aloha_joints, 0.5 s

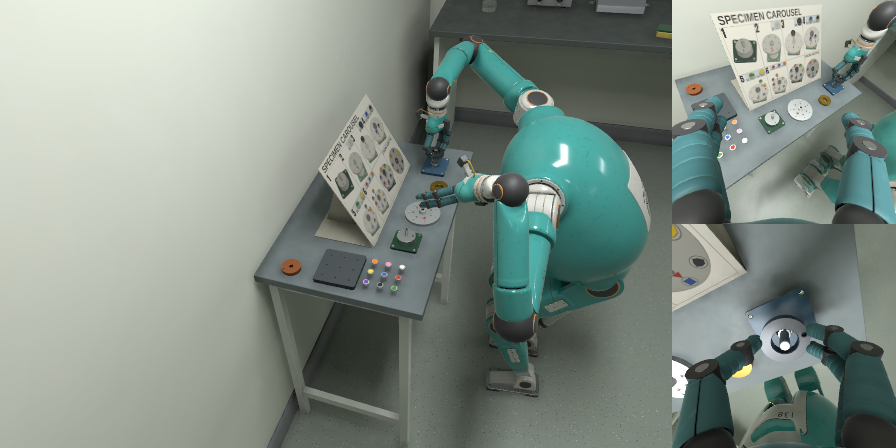R joints 126 78 -74 131 -71 91 16, 389 -169 71, 0 -2 -100, -42 -91 2, 47, tips 0 -32 145, 12 32 146, -12 32 146. L joints 22 80 86 131 -52 93 -69, 301 300 298, 61 -60 -52, -66 -75 9, 126, tips 0 75 145, 12 -74 147, -12 -74 147. Torso joints 330. Base. Camera 204 1354 1143, 26 -69 -67, -96 -28 -8
[0.387, 1.395, 1.494, 2.282, -0.906, 1.630, -1.209, 1.00, 0.000, 0.075, 0.145, 0.012, -0.074, 0.147, -0.012, -0.074, 0.147, 2.192, 1.357, -1.287, 2.280, -1.244, 1.582, 0.283, 0.38, 0.000, -0.032, 0.145, 0.012, 0.032, 0.146, -0.012, 0.032, 0.146, 0.330, 0.000, 0.000, 0.000]

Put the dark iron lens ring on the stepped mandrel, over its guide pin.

[0.387, 1.395, 1.494, 2.282, -0.906, 1.630, -1.208, 1.00, 0.000, 0.075, 0.145, 0.012, -0.074, 0.147, -0.012, -0.074, 0.147, 2.164, 1.353, -1.298, 2.294, -1.279, 1.561, 0.291, 0.26, 0.000, -0.006, 0.136, 0.012, 0.011, 0.141, -0.012, 0.010, 0.140, 0.330, 0.000, 0.000, 0.000]
